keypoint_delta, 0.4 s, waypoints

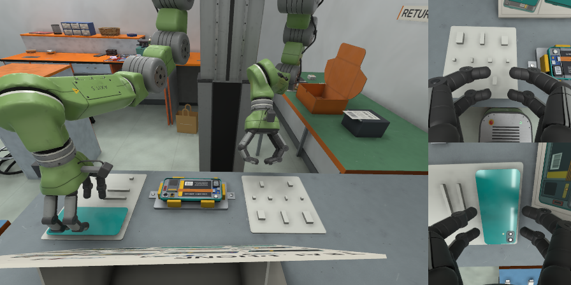R -276 387 287, 0 100 0, 0 0 -100, 64, tips 18 -40 142, 18 40 142, -18 40 142, -18 -40 142. L 141 364 425, 0 79 -62, -100 0 0, 24, tips 19 20 131, 18 -20 131, -18 -20 131, -18 20 131. Base. Camera 440, 2 57 82, 100 -3 0

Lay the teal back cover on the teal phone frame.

R495534501501499505501499496t500500500i500500500m500500500r500500500 L500500500505500500496500500t500500500i500500500m500500500r500500500 B500500500
